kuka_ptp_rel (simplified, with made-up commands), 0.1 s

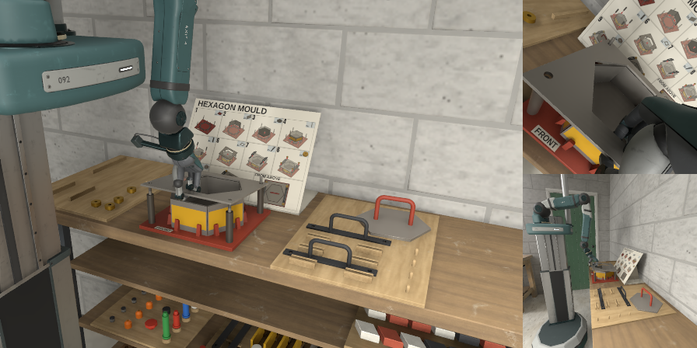R joints -82 69 120 -35 -5, 100 374 100, 3 -21 -98, 6 98 -21, 0, tips 18 36 108, 20 47 107, 7 45 63. Torso joints 964. Base. Camera 621 -507 553, -33 88 -35, 93 36 3

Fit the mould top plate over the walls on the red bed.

PTP_REL {A1 0.02, A2 0.32, A3 -0.27, A4 -0.04, A5 -0.02}
GRIP(0.5)
SET_middle({middle_x 0.0, middle_y -0.1, middle_z -1.2})
